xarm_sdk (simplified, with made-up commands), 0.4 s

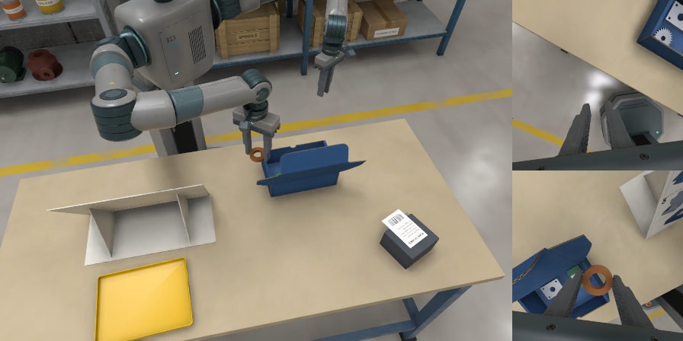R 566 -102 219, 0 0 -100, -96 -27 0, 53. L 486 344 150, 1 -10 -99, 3 -99 10, 25. Base. Camera 1110 -624 1068, -46 43 -78, 72 70 -4
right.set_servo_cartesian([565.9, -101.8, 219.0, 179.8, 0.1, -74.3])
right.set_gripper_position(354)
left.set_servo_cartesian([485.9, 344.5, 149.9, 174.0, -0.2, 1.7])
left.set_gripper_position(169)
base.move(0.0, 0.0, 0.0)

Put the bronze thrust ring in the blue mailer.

right.set_servo_cartesian([568.7, 22.3, 155.9, 180.0, 0.5, -45.7])
right.set_gripper_position(289)
left.set_servo_cartesian([485.8, 345.0, 149.8, 174.0, -0.2, 1.7])
base.move(0.0, 0.1, 0.0)
